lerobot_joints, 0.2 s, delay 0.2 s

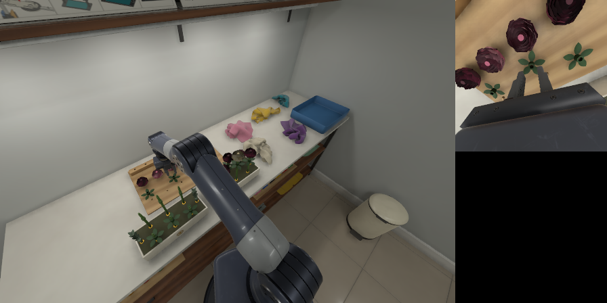R joints -36 72 40 0 68 21, 574 378 66, 0 0 -100, 26 -97 0, 28. Torso joints 548. Base. Camera 21 146 774, 68 -8 -72, -11 -99 0
{"j1.pos": -36.3, "j2.pos": 72.0, "j3.pos": 39.9, "j4.pos": 0.0, "j5.pos": 68.2, "j6.pos": 21.1, "grip.pos": 25, "t1.pos": 547.5, "forward.pos": 0.0, "left.pos": 0.0, "turn_left.pos": 0.0}

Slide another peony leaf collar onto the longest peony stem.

{"j1.pos": -36.2, "j2.pos": 75.6, "j3.pos": 39.4, "j4.pos": 0.0, "j5.pos": 65.1, "j6.pos": 21.0, "grip.pos": 25, "t1.pos": 547.6, "forward.pos": 0.1, "left.pos": -0.1, "turn_left.pos": 0.0}
